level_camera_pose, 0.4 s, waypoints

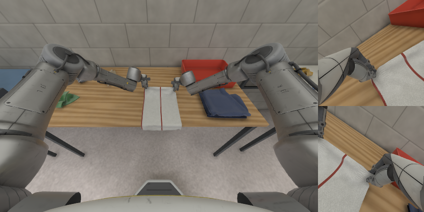R 127 564 670, -12 99 8, -8 -9 99, 0, tips 18 48 134, 26 57 137, 8 52 136, -11 51 131. L -106 550 691, 11 99 8, -8 9 -99, 0, tips 17 -44 135, 25 -54 136, 4 -50 135, -12 -51 131. Base. Head 0 49. Camera 623, 0 75 66, 100 0 0
R532641418488599508492491599000t500500500i500500500m500500500r500500500 L473638423511599508492509401000t500500500i500500500m500500500r500500500 B500500500 E500500

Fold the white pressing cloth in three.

R532637413488598514493485599000t504533482i494477489m497488494 L473633417512598514493515401000t504464482i494521490m501509495
